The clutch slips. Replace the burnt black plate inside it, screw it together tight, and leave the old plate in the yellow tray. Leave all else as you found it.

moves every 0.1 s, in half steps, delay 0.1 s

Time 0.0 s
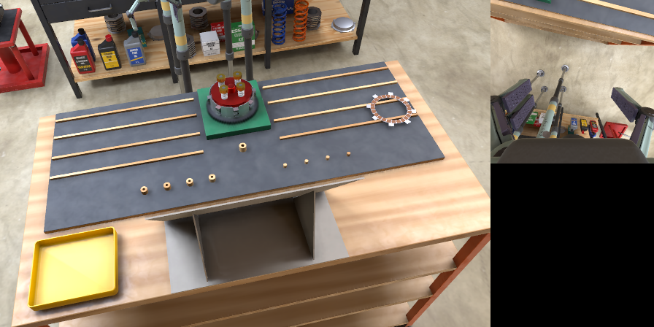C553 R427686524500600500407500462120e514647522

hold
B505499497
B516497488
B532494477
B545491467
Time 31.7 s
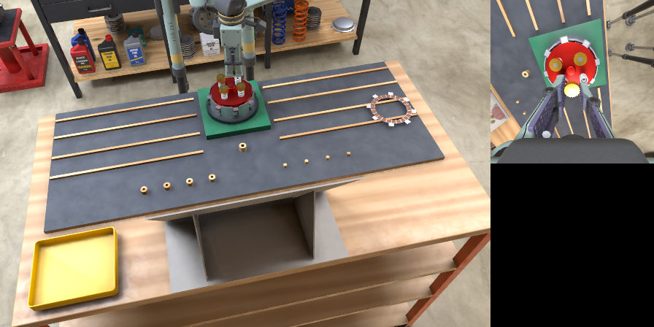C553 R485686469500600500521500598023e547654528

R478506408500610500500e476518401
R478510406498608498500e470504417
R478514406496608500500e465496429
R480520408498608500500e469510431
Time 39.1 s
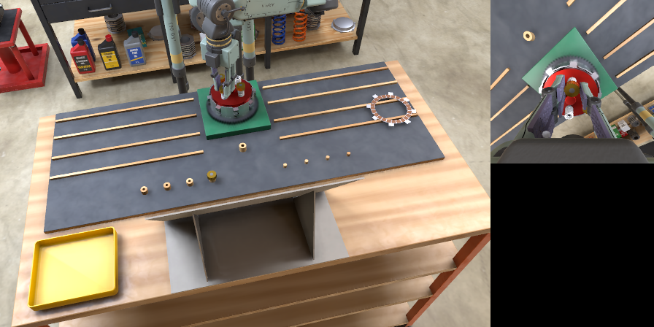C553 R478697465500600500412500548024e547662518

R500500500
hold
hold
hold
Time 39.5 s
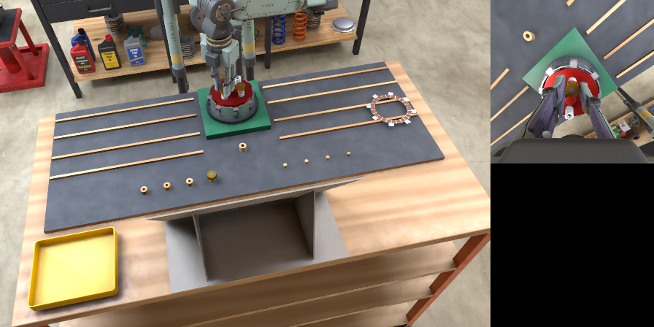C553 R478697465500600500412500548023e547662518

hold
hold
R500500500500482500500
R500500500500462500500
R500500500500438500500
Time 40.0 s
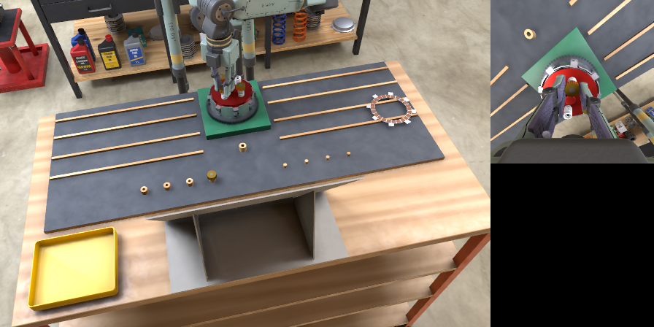C553 R478697465500600500407500537023e547660519

R500500500500416500500e487448532
R500500500500396500500e489458526
R500500500500384500500e492474516
R500500500500378500500e496490506
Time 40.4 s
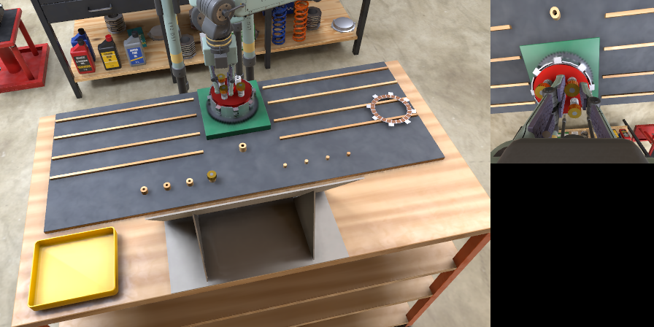C553 R478697465500600500402500479023e545653523

R500500500500376500500e498496502
R500500500500376500500e500498500
R500500500500376500500e500500500
R500500500500376500500e502504498
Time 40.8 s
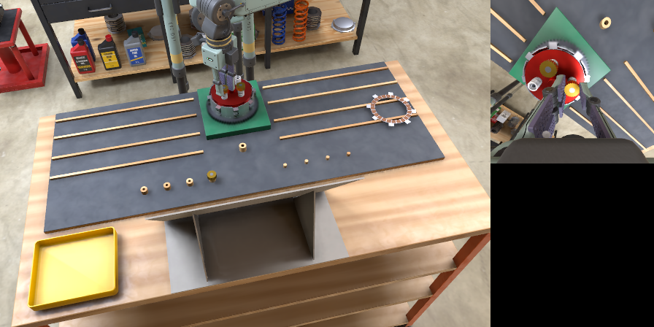C553 R478697465500600500464500407022e544652524

R500500500500378500500e502504498
R500500500500378500500e500498502
R500500500500376500500e498498500
R500500500500376500500e500502500
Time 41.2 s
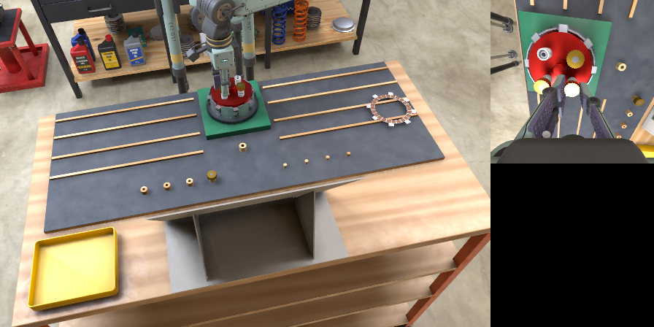C553 R478697465500600500539500408022e545652524

R500500500500376500500e502506496
R500500500500378500500e502504498
R500500500500376500500e498494502
R498500500500378500500e498494504
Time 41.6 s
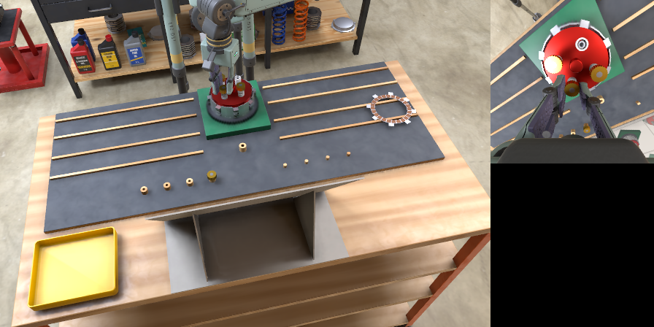C553 R478697465500600500599500484022e545652524

R498500500500378500500e500502498
R498500500500374500500e502508494
R498500500500376500500e498496500
R498500500500378500500e498492504
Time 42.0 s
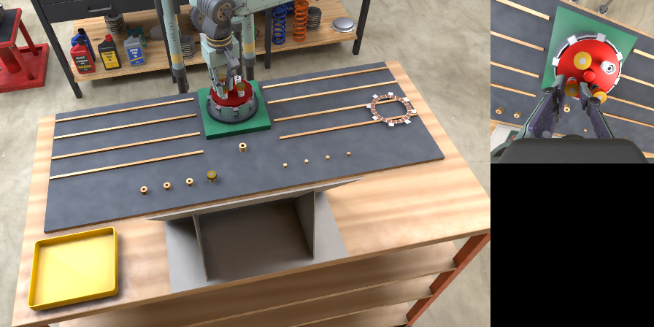C553 R478697465500600500582500558022e545652524

R498500500500376500500e498496500
R498500498500378500500e500504496
R498500498500384500510e494486508
R500500498500420500507
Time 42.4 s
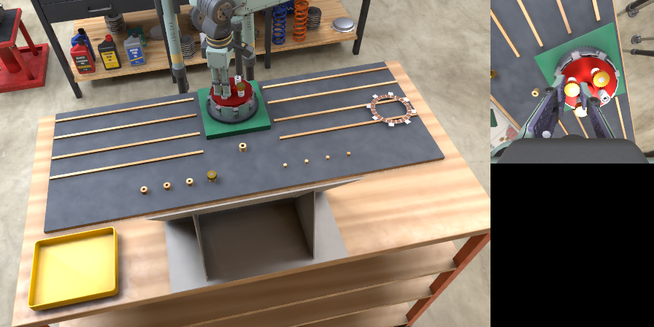C553 R478697465500600500498500600023e544651525

R500500498500470500500
R500500500500536500500
R500500500500592500500e519556464
R500500500500618500500
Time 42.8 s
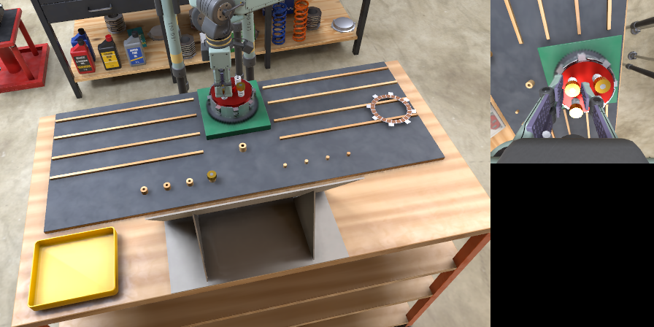C553 R478697465500600500503500600030e544650525

R500500500500622500500e511552466
R500500500500624500500e504530478
R500500500500624500500e502512492
R500500500500624500500e500498500
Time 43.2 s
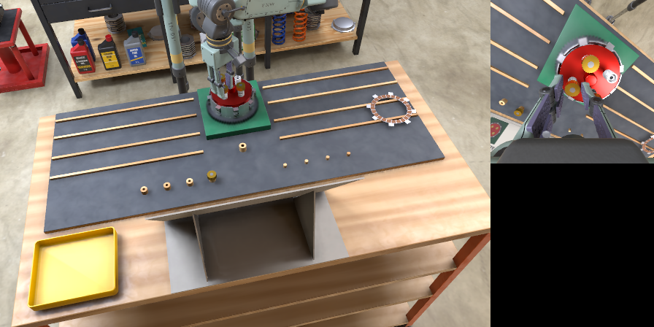C553 R478697465499600500585500552030e547661518

R500502502500626498500e498494502
R500500500500624500500e498494502
R500500500500626500500e500506496
R500500500500624500500e500502498
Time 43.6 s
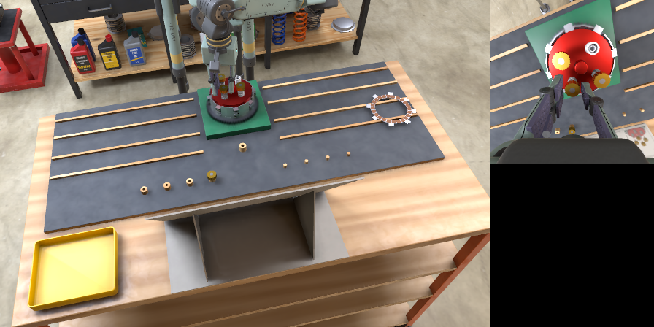C553 R478697465500600500594500465030e547661518

R500500500500622500500e500496502
R500500500500622500500e500490508
R500500500500624500500e500502500
R500500500500626500500e500504498
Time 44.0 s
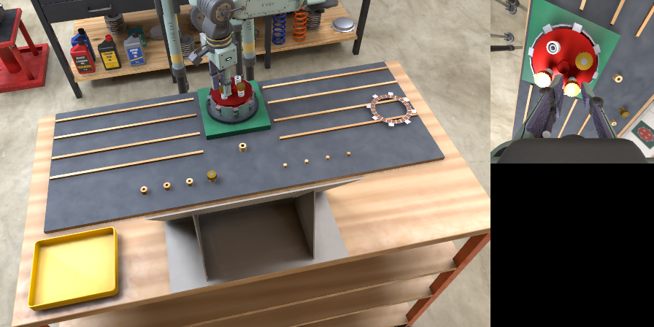C553 R478697465500600500531500405030e547661518

R500500500500622500500e500500500
R500500500500624500500e500498502
R500500500500624500500e500496502
R500500500500624500500e500504496
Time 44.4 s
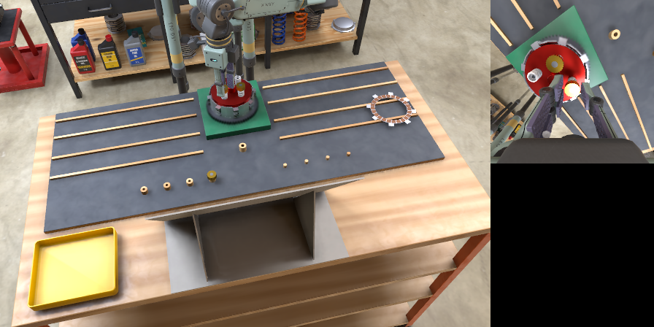C553 R478697465500600500447500415030e547661518

R500500500500626500500e500504496
R500500500500622500500e500502500
R500500500500624500500e498496502
R500500500500624500500e500506496
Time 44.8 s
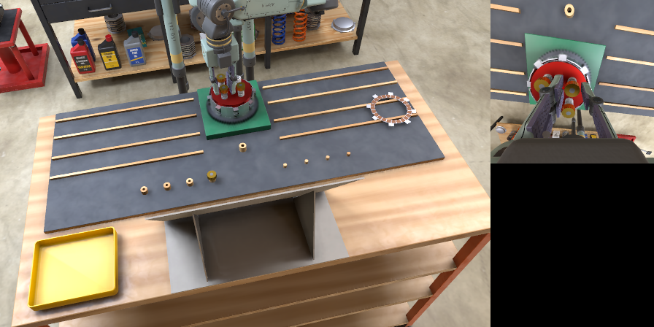C553 R478697465500600500401500489030e547661518

R500500500500618500482e500504496
R500500500500582500500
R500500500500532500500e500500500
R500500500500464500500
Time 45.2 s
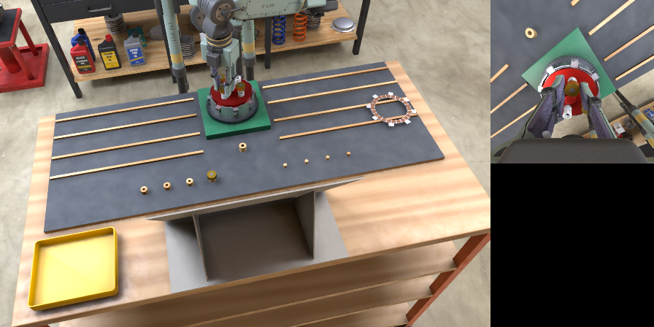C553 R478697465500600500411500545023e547663517

R500500500500408500500e489442538
R500500500500382500500
R500500500500376500500e487458526
R500500500500374500500e494484508
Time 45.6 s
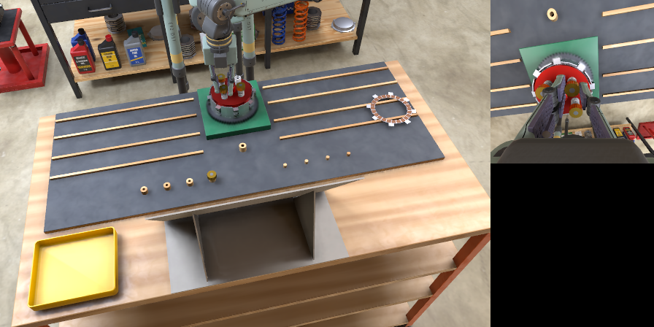C553 R478697465500600500402500482023e545654523

R500500500500378500500e500500498
R500500500500374500500e500502496
R500500500500376500500e500502498
R500500500500376500500e498496502
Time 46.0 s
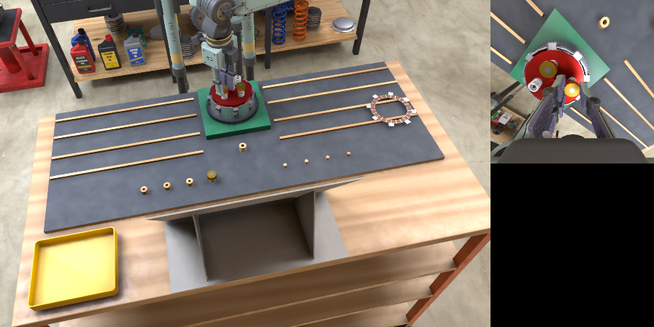C553 R478697465500600500462500407022e545652524

R500500500500376500500e498496502
R500500500500376500500e500502498
R500500500500374500500e502506496
R498500500500376502500e502504498
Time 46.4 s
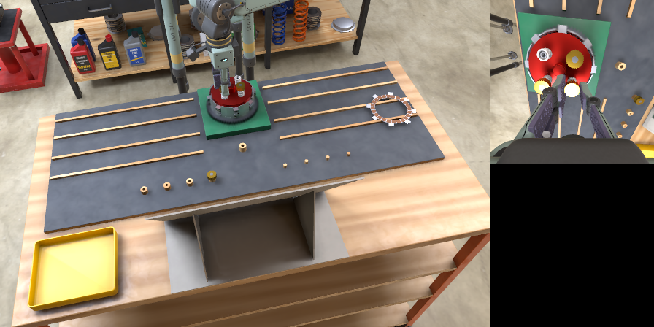C553 R478697465500600500548500412022e544652524

R498500500500376502500e500502498
R498500500500374500500e498496502
R498500500500376500500e500498502
R500500500500378500500e500502498
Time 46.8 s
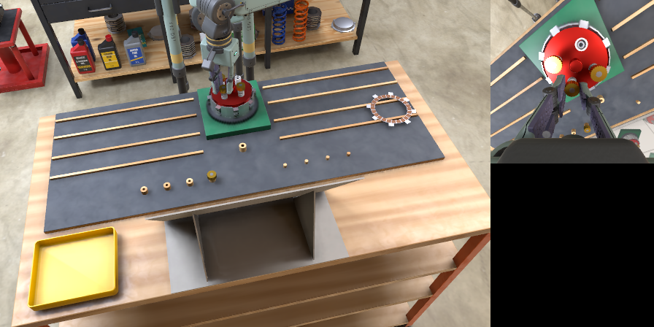C553 R478697465500600500599500483022e544651524

R500500500500376500500e502504498
R498500498500374500500e498494502
R498500498500374500500e498492504
R500500498500378500500e500500500
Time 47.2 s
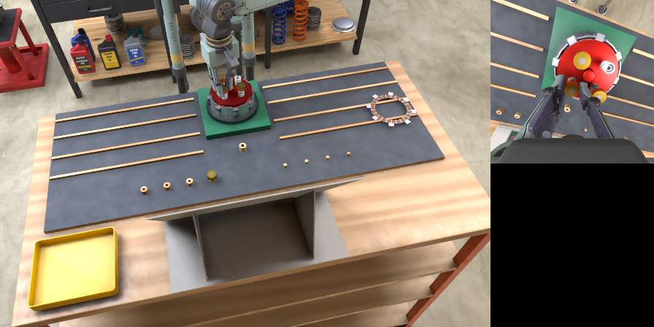C553 R478697465500600500576500565022e544651525

R500500498500374500500e502506498
R500500498500376500500e500498502
R500500498500380500510e496488506
R500500498500420500507
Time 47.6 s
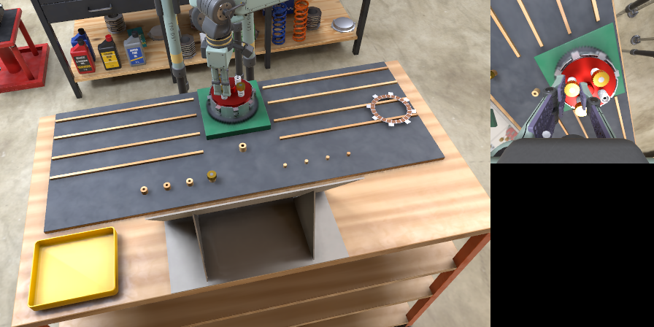C553 R478697465500600500498500600025e544650525

R500500500500460500500
R500500500500488500500
hold
hold
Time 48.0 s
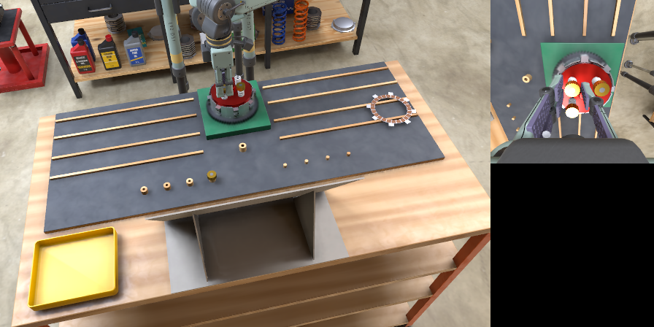C553 R478697465500600500480500598030e543648526

hold
hold
R500500500500550500500e512534478
R500500500500598500500
R500502500500622500500
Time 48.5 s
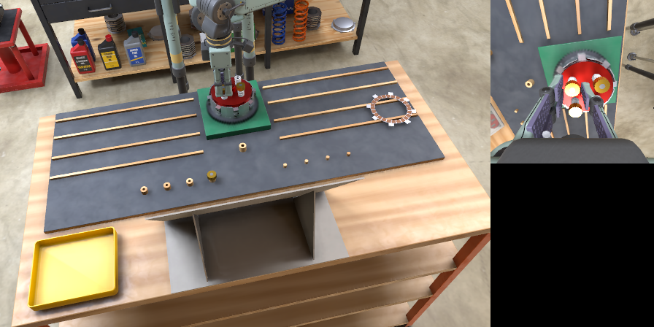C553 R478696465500600500503500600030e544651525

R500500500500626500500e509546470
R500500500500624500500e502524484
R500500500500624500500e500506496
R500500500500624500500e500502498
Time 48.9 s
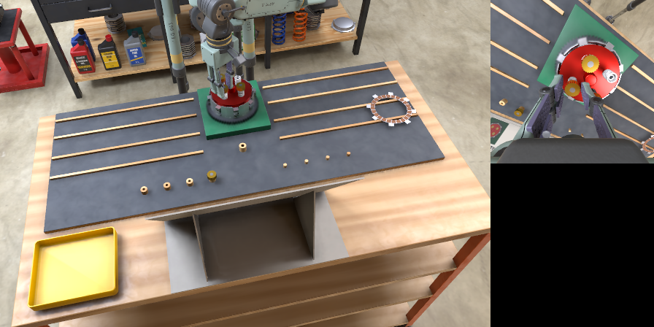C553 R478697465500600500586500551030e547661518

R500500500500624500500e500498500
R500500500500626500500e500496502
R500500500500622500500e500502498
R500500500500622500500e500502498
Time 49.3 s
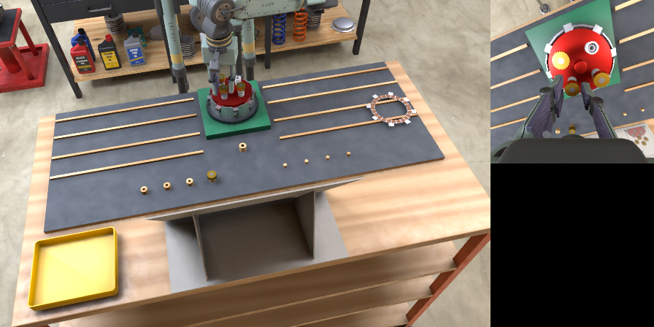C553 R478697465500600500597500475030e546661518

R500500500500622500500e502502500
R500500500500626500500e500498502
R500500500500624500500e500496504
R500500500500624500500e502504498
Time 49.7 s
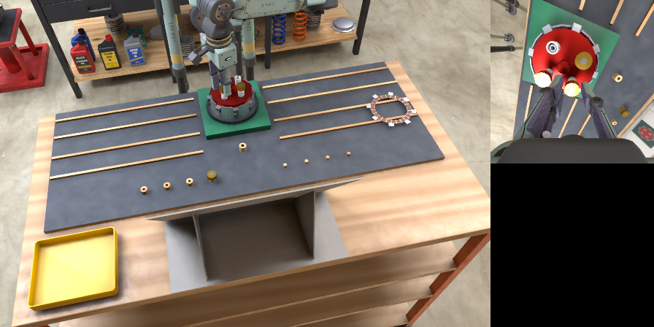C553 R478697465500600500542500409030e546661518

R500500500500624500500e502504498
R500500500500626500500e500498502
R500500500500622500500e500494506
R500500500500622500500e500498502
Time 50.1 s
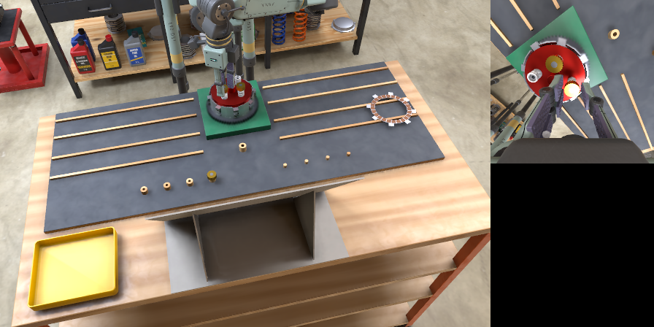C553 R478697465500600500446500416030e547661518

R500500500500624500500e500500500
R500500500500626500500e500504498
R500500500500626500500e500502498
R500500500500622500500e498496502
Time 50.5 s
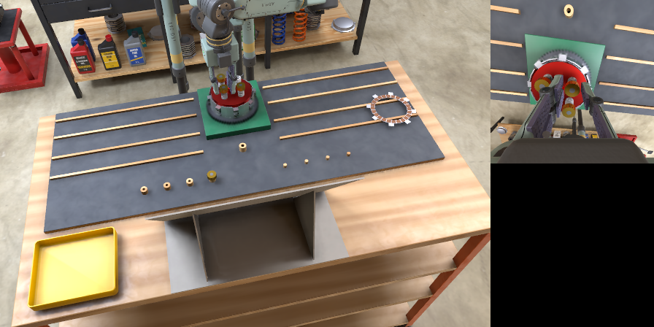C553 R478697465500600500401500488030e547661518

R500500500500618500482e500506494
R500500500500582500500
R500500500500534500500
R500502500500464500500
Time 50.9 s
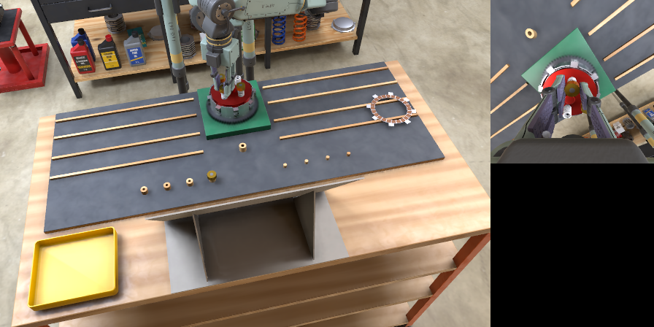C553 R478696465500600500411500545023e547663517

R500500500500408500500e489444536
R500500500500380500500
R500502500500376500500e487452532
R500500500500376500500e492476514
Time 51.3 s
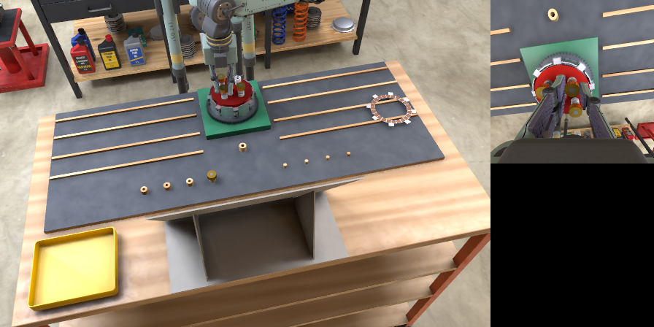C553 R478696465500600500404500472023e545653524

R500500500502374500500e496490504
R500500500502378500500e498496500
R500500500500376500500e500502498
R498500500500378500500e502504496
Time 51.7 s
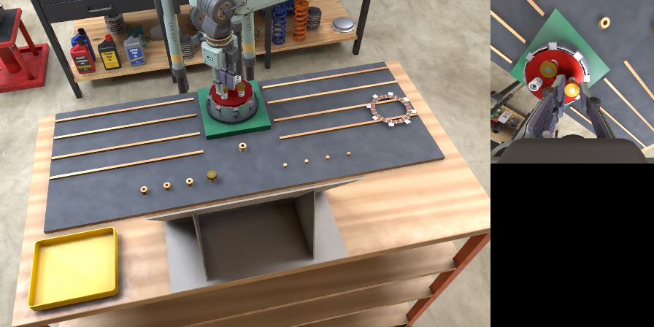C553 R478696465500600500463500407023e544651525

R498502500500378500500e500500498
R498502500500378500500e500498500
R498500500500374500500e500500500
R498500500500374500500e500502500
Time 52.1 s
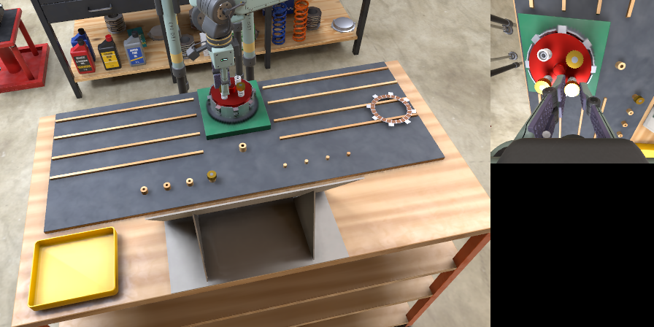C553 R478696465500600500549500413023e544651524

R498500500500378500500e500504498
R498500498500376500500e502504496
R498500498500376500500e502500500
R498500498498376500500e500498502
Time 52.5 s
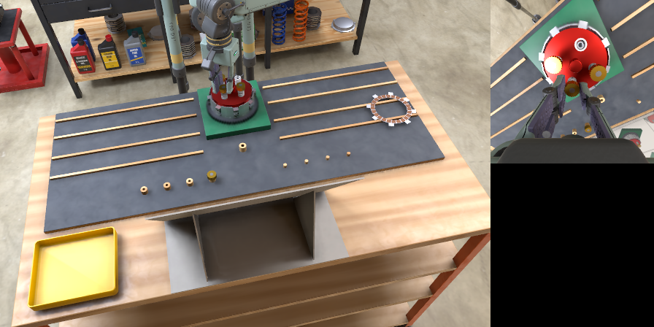C553 R478696465500600501598500482023e544651524

R498502498498376500500e500500502
R498500498500376500500e500500498
R500500498500376500500e500500500
R500500498500376500500e500500500
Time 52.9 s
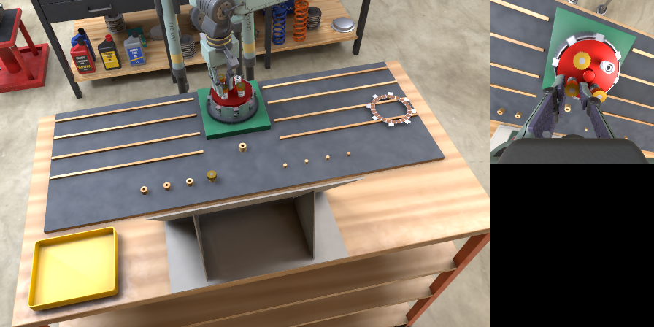C553 R478696465500600500575500566023e544651524

R500500498500378500500e500500500
R500500498500374500500e498492504
R500502498500382500510e498494504
R500502498500420500507e498494504
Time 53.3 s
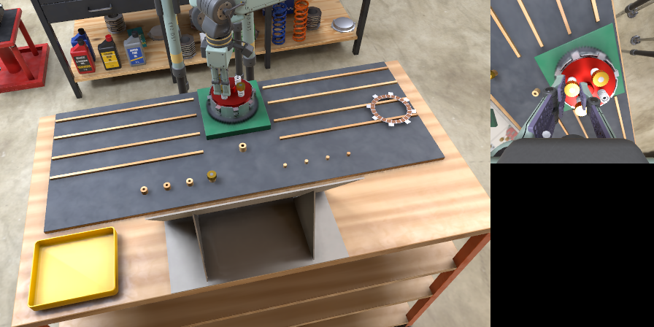C553 R478696465500600500498500600024e544650525

R500500498500468500500
R500498500500536500500
R500500500500592500500e517556464
R500502500500618500500
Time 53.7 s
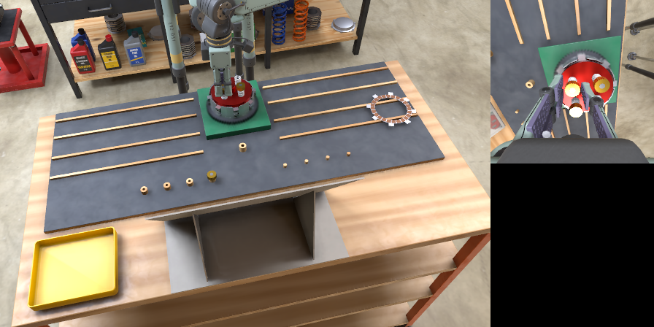C553 R478696465500600500514500599030e545655522

R500502500500622500500e509544470
R500500500498622498500e500510492
R500500500498626498500e500502498
R500500500500624500500e500502498
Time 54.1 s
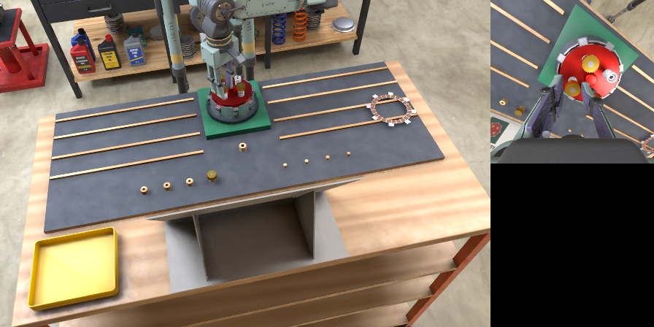C553 R478696465500600499586500552030e547661518

R500500500502626500500e500498500
R500500500500622500500e498494504
R500500500500622500500e500498502
R500500500500622500500e500498502
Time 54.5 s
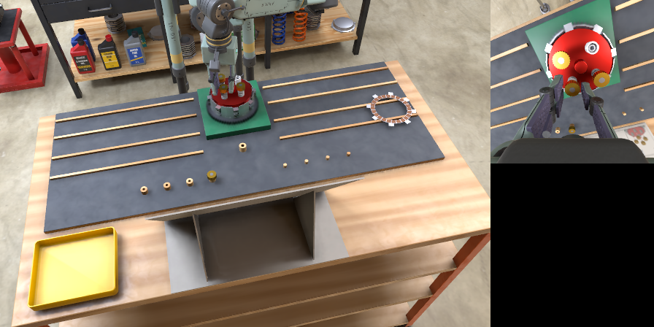C553 R478696465500600500594500466030e546661518

R500500500500626500500e502506496
R500500500500622500500e500502498
R500500500500624500500e500496502
R500500500500622500500e500498502
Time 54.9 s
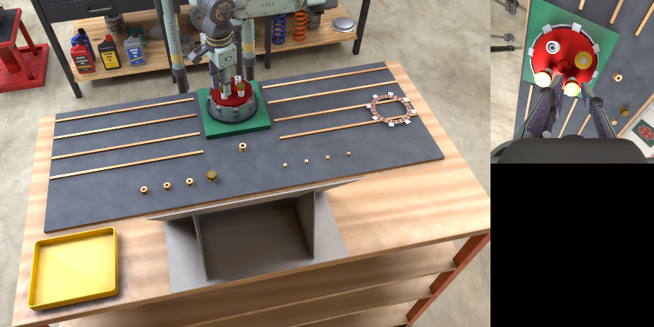C553 R478696465500600500531500405030e547661518

R500500500500622500500e500502500
R500500500500626500500e500500500
R500500500500624500500e500498502
R500500500500624500500e500498502
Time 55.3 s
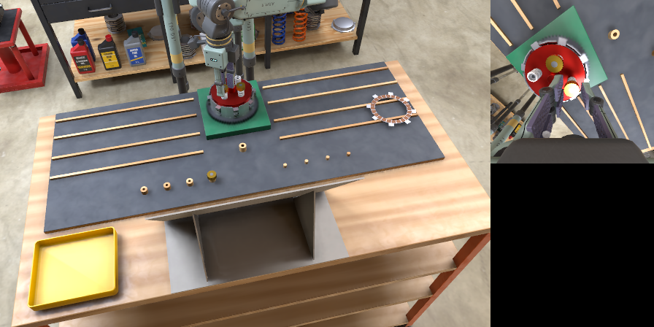C553 R478696465500600500446500416030e547661518

R500500500500624500500e500496504
R500498500500624500500e500504496
R500500500500626500500e500504496
R500502500500624500500e500500500
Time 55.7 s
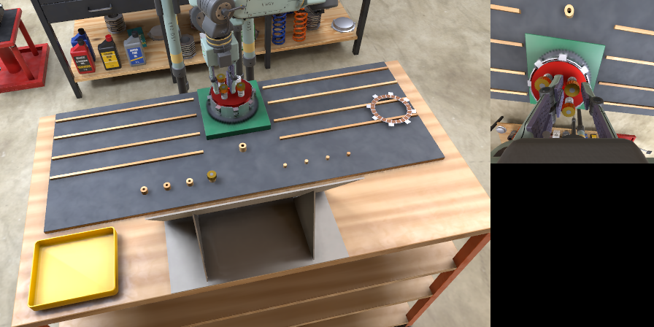C553 R478696465500600500402500478030e547661518

R500500500500616500482e502514490
R500500502500580500500
R500500500500540500500
hold
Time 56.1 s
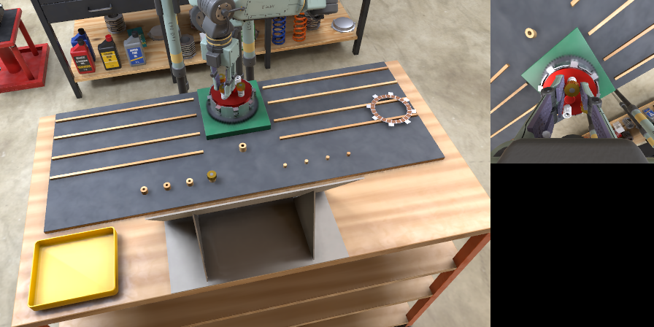C553 R478696465500600500411500546023e547664516

R500500500500504500500
hold
hold
hold
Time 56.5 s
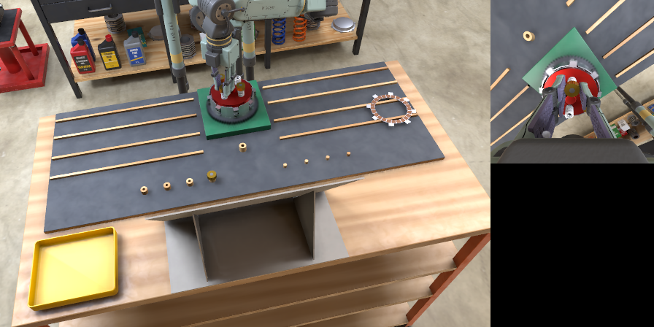C553 R478696465500600500412500548023e547665516

hold
R500500500500450500500
R500500500500400500500e491440540
R500500500500378498500
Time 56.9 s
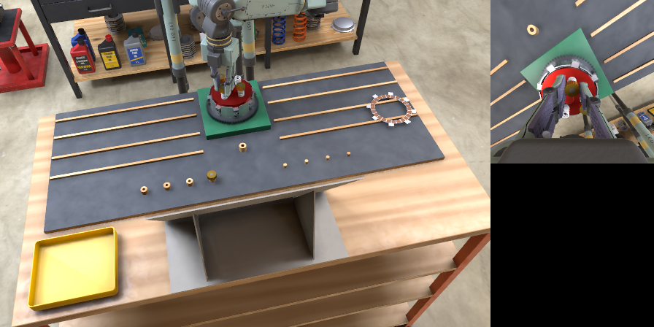C553 R478696465499600500401500517022e546659519

R500500500500374498500e485442536
R500500500500376500500e490466522
R500500500500376500500e494484510
R500500500500376500500e498496500
